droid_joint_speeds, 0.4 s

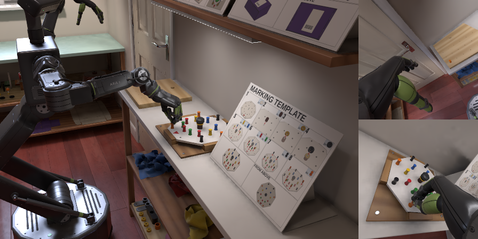R joints 50 93 -47 105 67 -59 41, 454 -516 68, 9 -3 -100, 93 -36 9, 0, tips 16 46 122, 25 53 126, 7 52 126, -10 41 61, -21 40 55. L joints 146 51 -79 119 114 -106 73, 284 178 343, 0 0 -100, -100 0 0, 96, tips 15 12 123, 21 -106 124, 4 -106 125, -13 -107 122, -28 -104 102. Torso joints 326. Base. Camera -25 -1737 685, 35 84 -42, 92 -38 0

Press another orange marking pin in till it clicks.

[0.12, -0.04, 0.16, 0.06, 0.07, -0.29, -0.07, 0.82, -0.003, -0.044, 0.004, 0.006, 0.043, 0.004, -0.001, 0.042, 0.003, 0.000, -0.006, 0.009, -0.001, 0.000, 0.005, 0.01, 0.02, 0.01, 0.01, 0.01, -0.01, 0.00, 0.00, 0.000, 0.000, 0.000, 0.000, 0.000, 0.000, 0.000, 0.000, 0.000, 0.000, 0.000, 0.000, 0.000, 0.000, 0.000, 0.000, 0.000, 0.000, 0.000]
